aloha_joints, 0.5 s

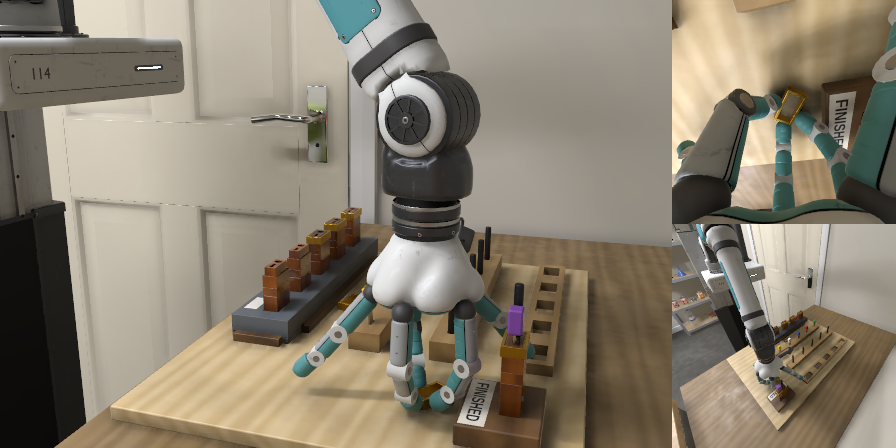R joints 7 61 84 0 35 49, 648 -69 31, 0 0 -100, 55 -83 0, 21, tips 0 -17 147, 113 -37 129, 12 16 147, -11 14 147, -108 -35 133. Torso joints 809. Base. Camera 853 -639 343, -44 86 -25, 89 46 -1
[0.118, 1.065, 1.469, 0.002, 0.609, 0.864, 0.13, 0.000, -0.017, 0.147, 0.113, -0.037, 0.129, 0.012, 0.016, 0.147, -0.011, 0.014, 0.147, -0.108, -0.035, 0.133, 0.809, 0.000, 0.000, 0.000]

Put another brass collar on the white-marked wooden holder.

[0.109, 0.912, 1.603, 0.000, 0.627, 0.801, 0.03, 0.000, -0.012, 0.145, 0.102, -0.033, 0.137, 0.008, 0.011, 0.144, -0.009, 0.013, 0.145, -0.106, -0.034, 0.135, 0.809, 0.000, 0.000, 0.000]
